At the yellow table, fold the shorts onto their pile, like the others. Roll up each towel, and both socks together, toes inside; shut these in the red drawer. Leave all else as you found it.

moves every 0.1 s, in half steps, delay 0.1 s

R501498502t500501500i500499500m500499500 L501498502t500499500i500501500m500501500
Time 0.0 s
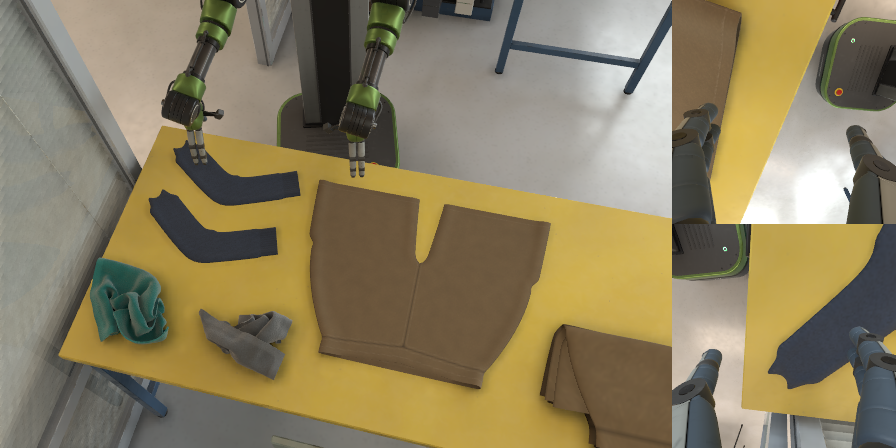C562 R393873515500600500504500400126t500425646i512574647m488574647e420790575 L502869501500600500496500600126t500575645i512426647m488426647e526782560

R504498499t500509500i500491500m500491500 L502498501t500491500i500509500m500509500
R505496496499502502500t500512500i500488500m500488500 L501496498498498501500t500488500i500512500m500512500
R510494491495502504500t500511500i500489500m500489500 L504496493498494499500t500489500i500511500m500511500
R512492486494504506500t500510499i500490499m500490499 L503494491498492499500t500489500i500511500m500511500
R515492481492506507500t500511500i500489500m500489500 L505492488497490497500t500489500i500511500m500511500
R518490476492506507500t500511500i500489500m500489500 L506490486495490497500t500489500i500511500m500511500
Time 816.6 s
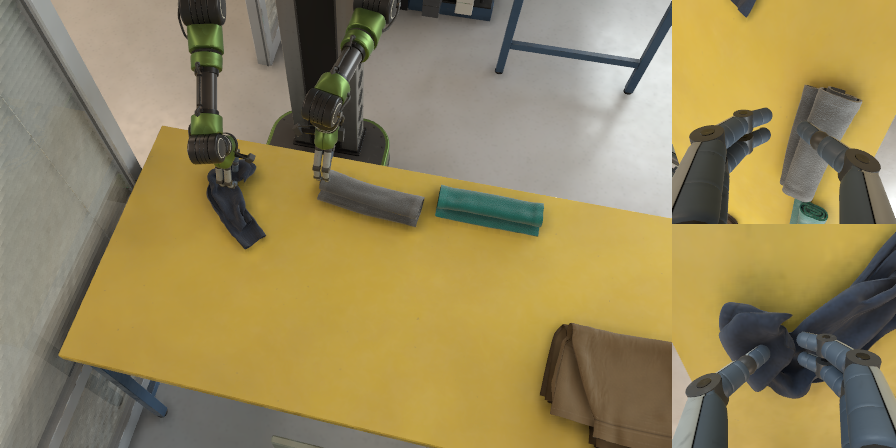C562 R416875485500600500478500403034t500474645i512525646m488524646e412776543 L482850471492593464521537590026t500522646i512480647m488479647e516786555

R500498496
R500498496
R498498494
R498498494
R497498495498500501500
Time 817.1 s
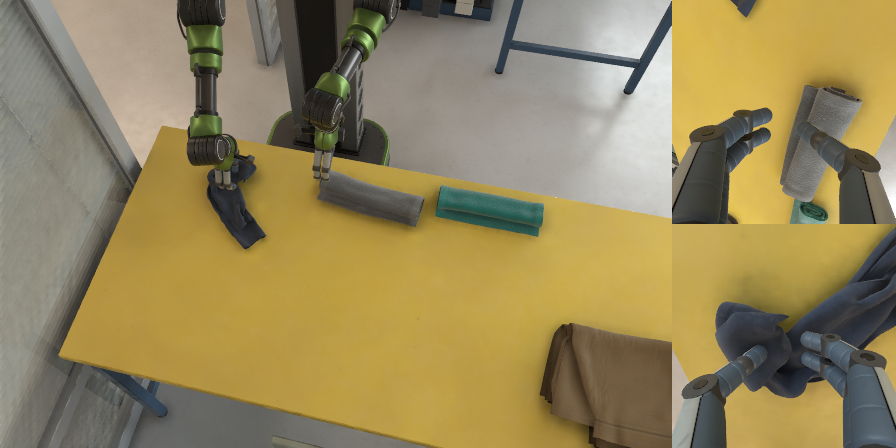C562 R416875484500600500478500403034t500474645i512525646m488525646e412775541 L482850471492593464521537590026t500522646i512480647m488479647e516786555

R497498495497500502500
R498498494494500502500
R498498494492500503500
R498500494492500503500
R498500494494500502500
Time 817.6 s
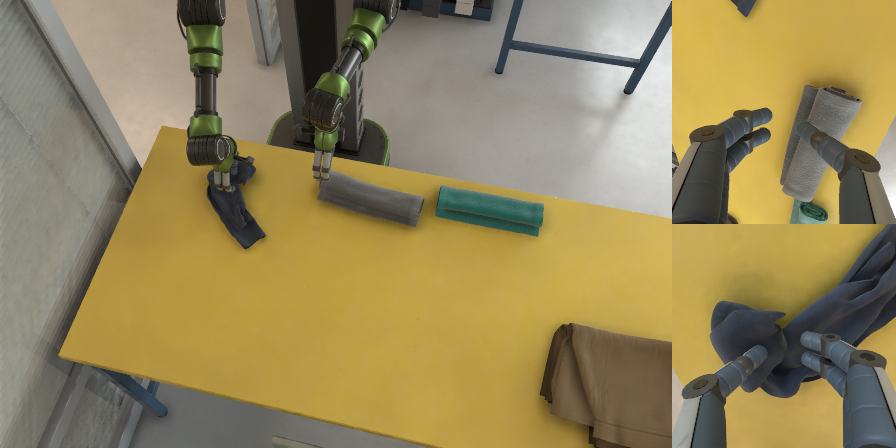C562 R416875482499600497478497403034t500474645i512525646m488525646e412775542 L482850471492593464521537590026t500522646i512480647m488479647e516786555

R500498496494500502500
hold
R499496503496500500500
R499494503
R500492504496500500500
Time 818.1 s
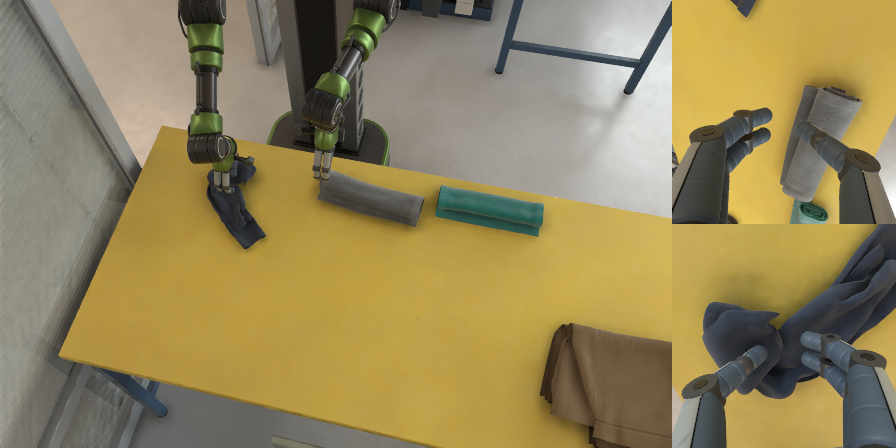C562 R416875481498600493478493403034t500474645i512525646m488525646e412777544 L482850471492593464521537590026t500522646i512480647m488479647e516786555

R500490504
R500488504
R502488506498500501500
R503488508498500501500
R503488508
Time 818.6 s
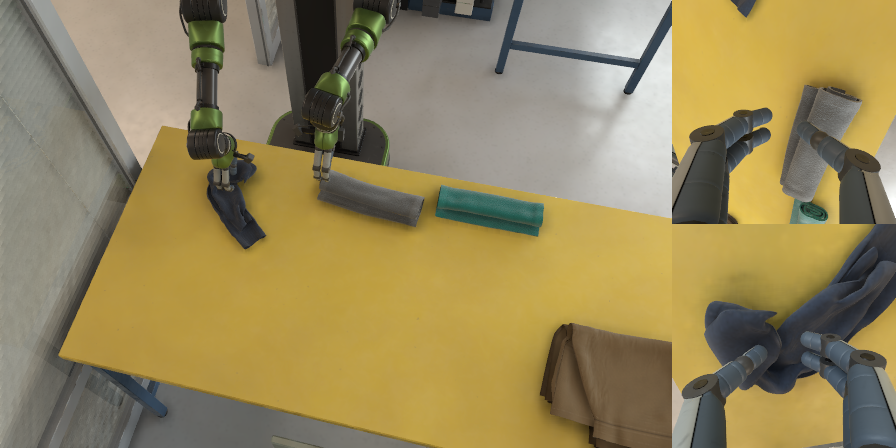C562 R416873482498600491478491403034t500474645i512525646m488525646e412778547 L482850471492593464521537590026t500522646i512480647m488479647e516786555

R501486509497500502500
R501486516496500500500
R503486524496500500500
R505484535496500500500
R506484543496500500500
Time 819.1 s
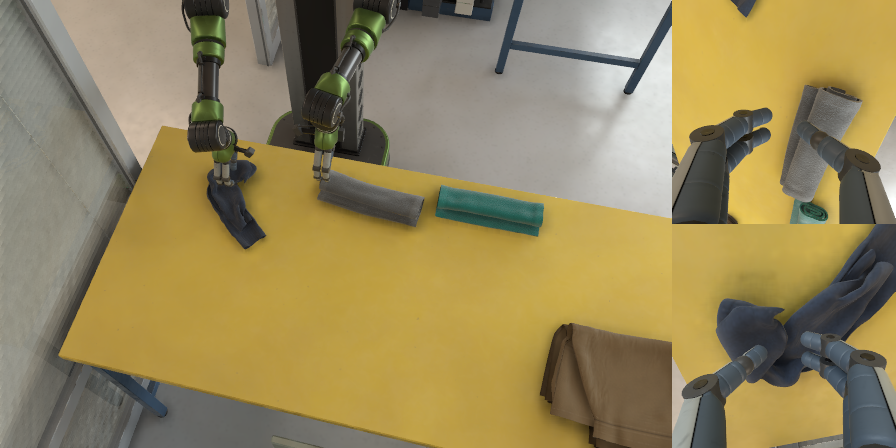C562 R416871485498599489478489403034t500474645i512525646m488525646e412780553 L482850471492593464521537590026t500522646i512480647m488479647e516786555

R506484551496500500500
R505484553494500502500
R507486548
R506488539
hold
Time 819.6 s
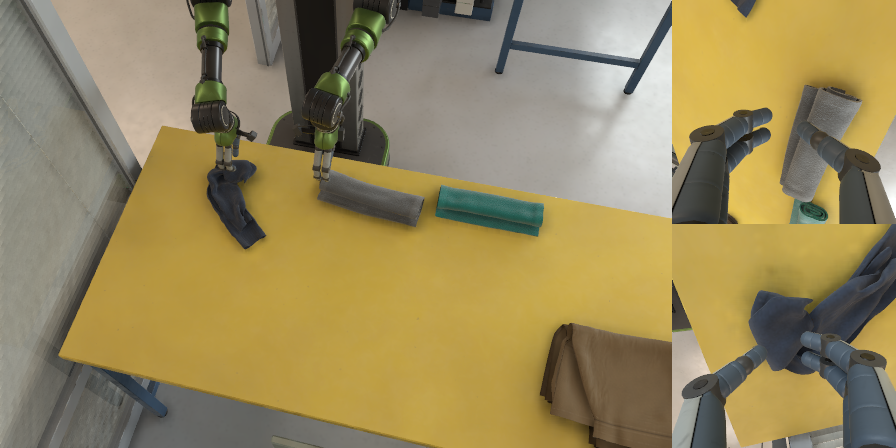C562 R417867494497599485478485404034t500474645i512525646m488525646e412785567 L482850471492593464521537590026t500522646i512480647m488479647e516786555

R502496511
hold
hold
hold
hold
R499500506498494501500
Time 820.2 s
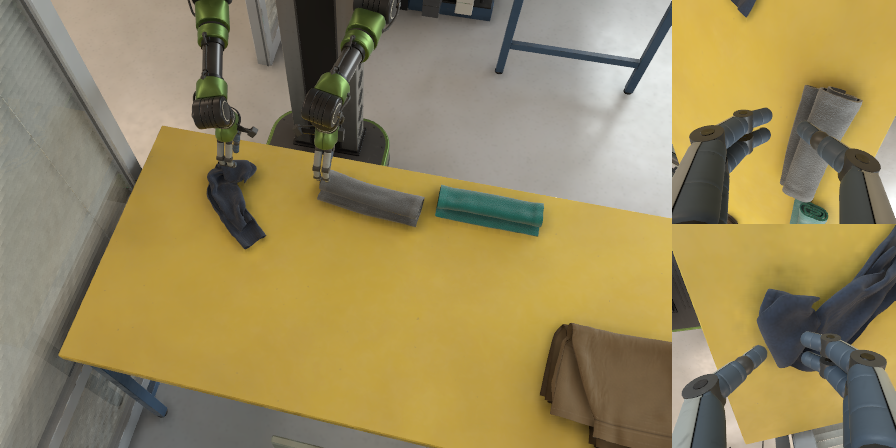C562 R417867496497599485478485404034t500474645i512525646m488525646e412785570 L482850471492593464521537590026t500522646i512480647m488479647e516786555

R498504508498488501500
R498508511498482501500
R498512511500480500500
R498514511500480500500
R498516511500480500500
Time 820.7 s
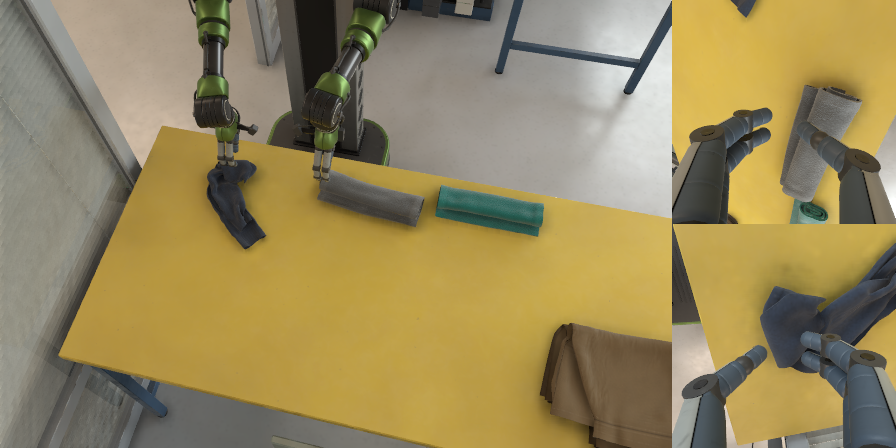C562 R417868497498599484486484402034t500474645i512525646m488525646e412785571 L482850471492593464521537590026t500522646i512480647m488479647e516786555

R498518511500482500500
R499520510500486500500
R500522507500490500500
R499522506
R499524503498496501500
